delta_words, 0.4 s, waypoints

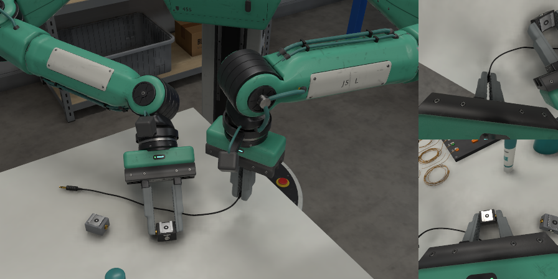R -63 563 496, 12 64 -76, -99 0 -15, 32. L 59 534 548, 1 100 4, -87 -1 49, 6. Camera 583, 1 62 79, 100 -1 0

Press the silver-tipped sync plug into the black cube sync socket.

R down 1 tipaway 0 close 10 L left 30 down 2 near 62 ccw 22 close 5
